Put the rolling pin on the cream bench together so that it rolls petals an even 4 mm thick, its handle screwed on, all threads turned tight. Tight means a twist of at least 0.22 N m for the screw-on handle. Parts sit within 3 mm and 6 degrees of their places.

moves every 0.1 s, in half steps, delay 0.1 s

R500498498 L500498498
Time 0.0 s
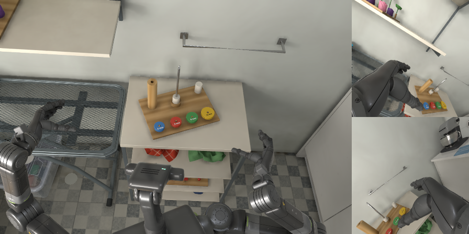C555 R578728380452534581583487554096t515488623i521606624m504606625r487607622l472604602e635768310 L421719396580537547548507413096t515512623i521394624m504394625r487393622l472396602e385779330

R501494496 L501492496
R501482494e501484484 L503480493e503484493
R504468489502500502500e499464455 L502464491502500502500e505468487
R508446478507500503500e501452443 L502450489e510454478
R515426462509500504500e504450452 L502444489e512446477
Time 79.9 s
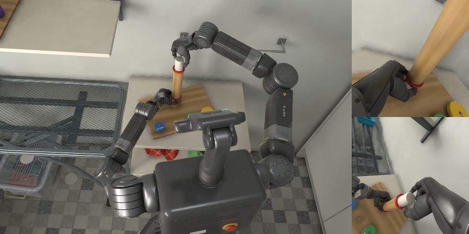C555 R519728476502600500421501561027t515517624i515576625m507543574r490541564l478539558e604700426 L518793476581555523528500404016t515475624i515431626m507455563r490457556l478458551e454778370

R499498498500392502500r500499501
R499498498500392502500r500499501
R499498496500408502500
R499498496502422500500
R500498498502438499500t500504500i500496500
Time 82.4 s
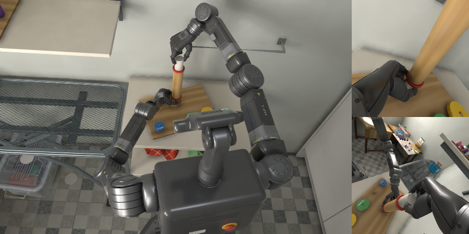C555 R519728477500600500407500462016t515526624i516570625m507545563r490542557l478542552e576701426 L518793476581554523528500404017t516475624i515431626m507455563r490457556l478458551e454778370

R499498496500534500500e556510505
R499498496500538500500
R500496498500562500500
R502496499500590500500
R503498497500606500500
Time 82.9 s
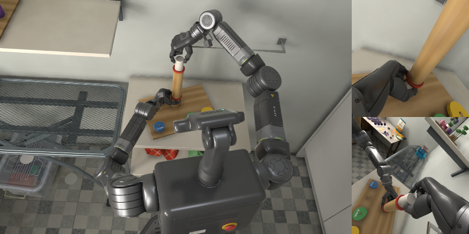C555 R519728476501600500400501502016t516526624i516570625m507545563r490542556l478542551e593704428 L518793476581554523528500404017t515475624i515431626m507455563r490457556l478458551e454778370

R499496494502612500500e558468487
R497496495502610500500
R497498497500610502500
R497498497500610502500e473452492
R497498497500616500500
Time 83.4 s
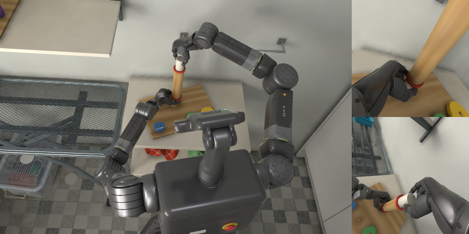C555 R519728476501600500441501581016t516526624i516570625m507545563r490542556l478542551e605697425 L518793476581555523528500404016t515475624i515431626m507455563r490457556l478458551e454778370

R499496498500618500500
R499496498500622500500e405466493
R499496498500616500500
R499496496500604498500
R501496496500584498500t503522493i503477493
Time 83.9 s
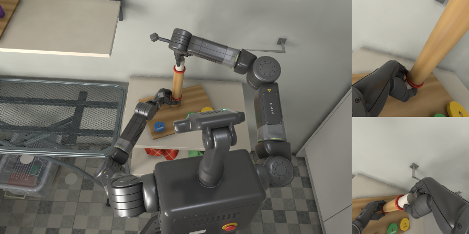C555 R519728476500600499542500591016t516526624i516570625m507545563r490542556l478542551e582688423 L518793476581554523527500404017t515475624i515431626m507455563r490457556l478458551e454778370

R501496496500560498500t501502500i500498500
R503496497500532500500t501499500i499501500
R501498496500506500500t503499500i499501500
R502498498500478500500t502499500i499502500e520494503
R502498498500446500500t501498500i500502500
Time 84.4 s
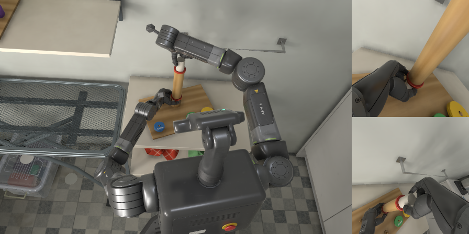C555 R519728476500600499563500577020t516524624i516572625m507545563r490542556l478542551e574688422 L518793476581554523527500404017t515475624i515431626m507455563r490457556l478458551e454778370

R502498498500418500500t500491500i500507500m500499504r500499502l500499502
R501498496500398500500t499493500m500498507r500498506l500498504e598508510
R501498496500386502500t499496500i499503500m500498507l500499503
R501496496500380502500i499499500m500500506l501498503
R502498499500380502500i499497500m499500504r500500502l501498503e581542506
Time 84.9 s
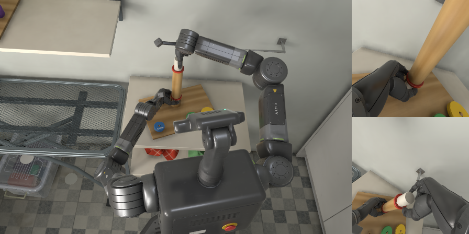C555 R519728476501600499491501600029t515517624i515578626m507543570r490540562l478540555e593689424 L518793476581554523528500404016t515475624i515431626m507455563r490457556l478458551e454778370

R500498498500386502500t500501500i500498500r500500502l501499503
R500496498500390502500m500500502r500500502
R499496498500394502500r500500502
R500498498500394502500r500500502l500500501
R499500498500394500500
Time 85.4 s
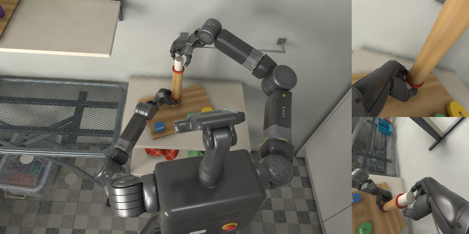C555 R519728476501600500414501550027t515517624i515576626m506543574r490540565l479539558e605700426 L518793476580555523528500404017t515475624i515431626m507455563r490457556l478458551e454778370

R499498498502392500500l500501501
R499498498501402502500
R499498496500418502500
R500498498500432500500t500503500i500497500
R500496498502446499500t500508500i500491500
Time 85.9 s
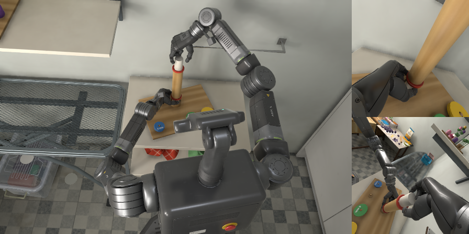C555 R519728476500600500404500473027t515517624i515576626m506543574r490540566l479539559e587704428 L518793476581555523528500404017t515475624i515431626m507455563r490457556l478458551e454778370

R501498496502464498500t500505500i500494500
R501498496500488498500t500510498i501489498m500500499r500500499l500500499
R503500497500508498500t501524493i503476492m500500497r500500497l500500497
R505500497500530500500t503535487i505466486e580524518 Lt504461483i508542478
R507498495502546500500m500500497r500500497l501500497
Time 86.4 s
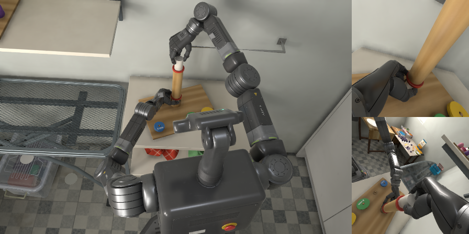C555 R519728477501600500409501458016t515525624i515569625m507543572r490540564l479539557e572699425 L518793476581554523528500404016t516475624i515431626m507455563r490457556l478458551e454778370

R505498495500558500500t506538484i506463483m500500497r500500497
R501498496500578500500i504463482m500500497r500500497l501501498e600512502
R499498498500598500500m500500497r500500497l500500498
R501498496502608500500t511538483i505464483m500500497r500500497l500500498
R501498496501608502500
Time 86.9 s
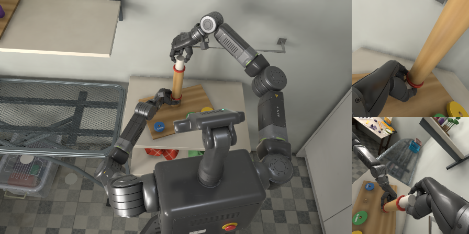C555 R519728476501600500402501519015t508525624i516567625m507543568r490540560l479540554e597703428 L518793476581554523527500404016t515474624i515431626m507455563r490457556l478458551e454778370

R499498498501594502500t515539483m500500497r500501498l500501498e531466489
R499498498500496500500 L499498498500500500500
Rt518538483m500501498
Rt517539483m500501498r499501499l500501499
hold
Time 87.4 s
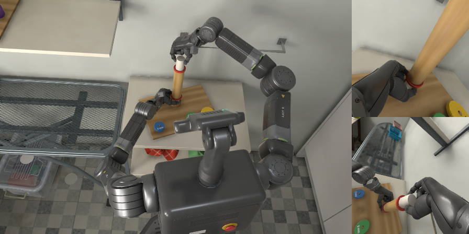C555 R519728476501600500410501544015t512525624i517568625m507544564r490541557l479541552e604701426 L518793476581555522527499404016t514474624i515431626m507455563r490457556l478458551e454778370

hold
Rm500501500r500502499
R500498498500504500500
R500498498500518500500
R500498498500534500500t513539482i504465484
R500498498502538500500
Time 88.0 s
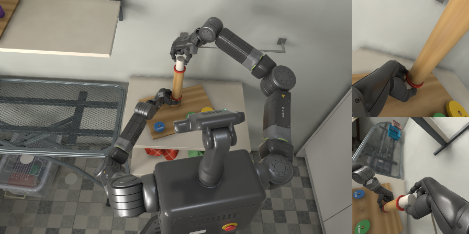C555 R519728476501600500413501549016t512525624i517568625m507545563r490543556l478542551e604701426 L518793476581554522527499404016t514474624i515431626m507455563r490457556l478458551e454778370

R500498498502532500500t515539482 Lt507463484i508543479
R499498498500486500500 L500498498500500500500
Rt516540482
hold
hold
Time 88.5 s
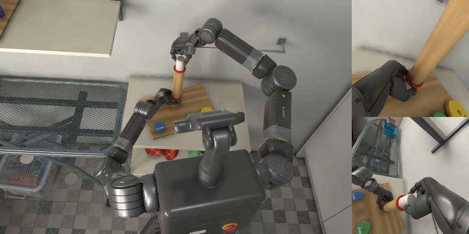C555 R519728476501600500414501551016t515525624i517568625m507545563r490543556l478542551e605700426 L518793476581554521526499403016t513474624i515430626m507455563r490457556l478458551e453777371

hold
Rt507521494i501481494 Lt504480495i503524493
Rt499500500i500499500 Lt501500500i500501500
Rt500499500i500501500 Lt500501500i500499500
Rt501499500i501501500 Lt500501500i500499500
R500498498500502500500t501499500i500502500 Lt500501500i500499500
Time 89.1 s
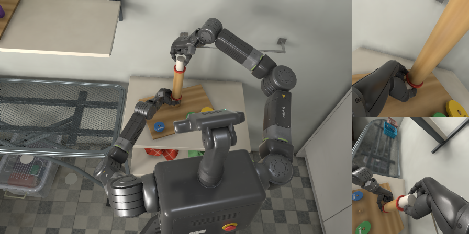C555 R519728476501600500414501552020t514523624i516569625m507545563r490543556l478542551e605700426 L518793476581555521526499403019t513476624i515428626m507455563r490457556l478458551e453777371

Rt501498500i500502500 Lt500502500i500498500
Rt501491499i500509500m500499504r500500503l500499503 Lt501509500i501492499m500501504r500502504l500501503
Rt500493500i499509500m500500506r500499504 Lm500502507r500501503
Rt500496500i499506500m500500506r500497505l501498506 Lt501505500i500497499m500501508r500502507l501502506
Ri499500500m500500506r500498505 Lt501501500i500501500m499500506r500501505l500501503
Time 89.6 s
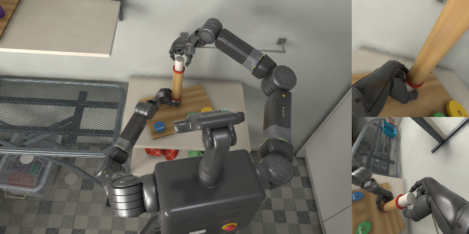C555 R519728476501600500415501552032t515515624i516579625m507545568r490542559l478541554e605700426 L518793476581555522526499404030t514484624i515421625m507457568r490458559l478459554e454778370

R501484496t500495500i499505500m500499505r500500504l500500503 L487494495t501505500i500496500m499499504r500500504l500500503
R503462497t500489500i499511500r500501503l500500502 L463492490t501511500i500490500r500500502l500500502
R518448492i500509500m500499502r500500502l500500502 L440480484t500511500i500490500m500500502r500500502
R545450482 L431466480
R578460473r500499501e566484482 L425448479r500501501l501500501
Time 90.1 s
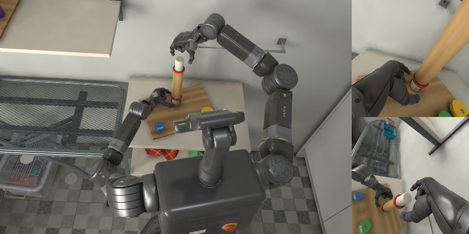C555 R522722475501600500415501552046t515505624i515589625m507544574r490541565l478539559e605698426 L510791474581555522527499404045t515494624i515412625m506457574r490459565l478460558e449777368

R597466469 L421432478
R597472471r500500501 L425428479r500500501
R578480475 L439442482l500501501
R549486483 L458462488
R523492491 L479480495
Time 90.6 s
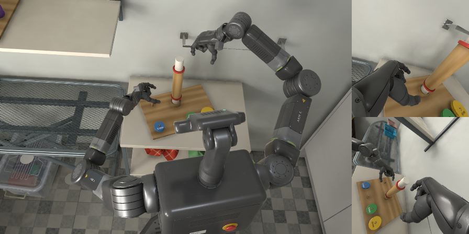C555 R542715469501600500415500552047t515504624i515589625m507543574r490540566l478539559e623697420 L493776469581555522527499404048t515496624i515411625m506457574r490460566l479461559e435771363

hold
hold
hold
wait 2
R498498500
L502500499
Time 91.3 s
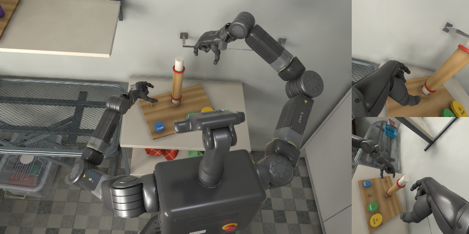C555 R544715469501600500415501552047t515504624i515589625m507543574r490540566l478539559e625697419 L492775469581555522526499404048t515496624i515411625m506457574r490460566l478461560e433769363

hold
hold
hold
hold
hold
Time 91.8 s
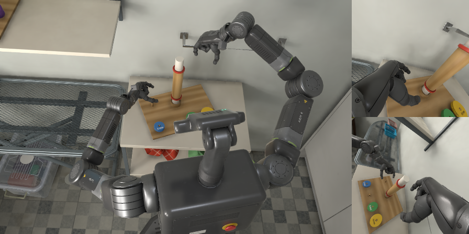C555 R544715469501600500415501552047t515504624i515589625m507543574r490540566l478539559e624697419 L492775469581555522526499404048t515496624i515411625m506457574r490460566l478461560e433770363

hold
hold
hold
hold
hold
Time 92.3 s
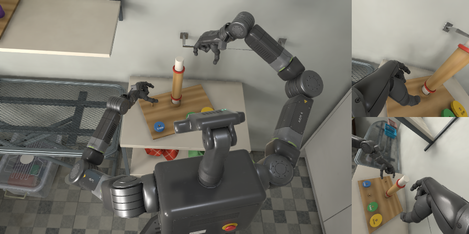C555 R544715469501600500415501552047t515504624i515589625m507543574r490540566l478539559e624697419 L492775469581555522526499404048t515496624i515411625m506457574r490460566l478461560e433770363

done
